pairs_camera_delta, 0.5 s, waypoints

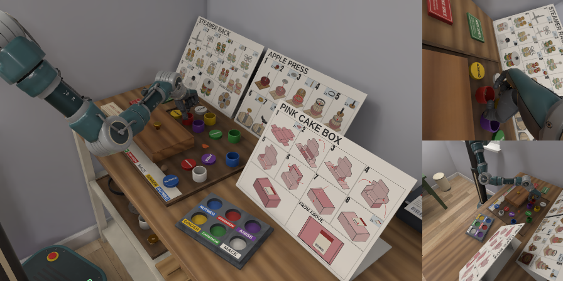R -84 -97 1408, 29 79 54, 11 -59 80, 18, tips 17 24 106, 17 69 107, 6 44 68, -10 41 60, -21 40 55. Base. Camera 812, 1 -80 -60

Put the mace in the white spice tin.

position x=+30 y=+25 z=-70 rotation rx=+2.0 ry=+2.9 rz=+11.2 grip=+3 thumb thumb_x=-1 thumb_y=-2 thumb_z=+0 index index_x=-1 index_y=+3 index_z=+0 middle middle_x=+0 middle_y=+0 middle_z=+6 ring ring_x=+0 ring_y=-1 ring_z=+4 little little_x=+0 little_y=-2 little_z=+3 | base forward=+0 left=+0 turn_left=+0.0
